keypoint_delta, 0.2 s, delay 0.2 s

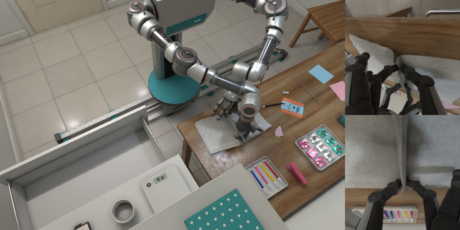R 351 1088 486, 7 98 -21, 87 4 49, 3, tips 0 -9 145, 23 102 129, 0 12 147, -23 103 129. L 295 1078 615, -14 86 -49, 88 33 34, 0, tips 0 4 145, 23 -78 145, 0 -13 147, -23 -77 145. Base. Camera 1857, 1 87 49, 100 -1 0

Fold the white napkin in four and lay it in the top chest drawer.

R499503499504500502496500498t500510498i500500499m500489497r500500500 L500500499504502503496499500t500465473i500499500m500549459r500500500
